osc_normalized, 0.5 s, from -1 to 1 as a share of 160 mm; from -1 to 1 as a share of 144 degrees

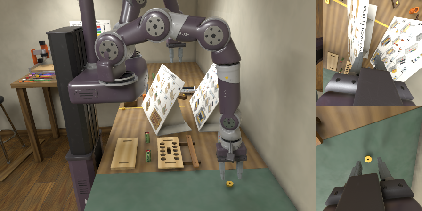R 441 -279 910, 8 -1 -100, 99 -11 8, 47. L 301 359 1188, -1 0 -100, 98 21 -1, 37. Base. Camera 188 -994 1488, 0 92 -39, 100 -2 -3

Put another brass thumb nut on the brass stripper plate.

[0.001, -0.008, -0.046, 0.004, 0.026, -0.026, -0.01, 0.000, -0.001, 0.000, 0.000, 0.000, 0.000, 0.20, 0.000, 0.000, 0.000]
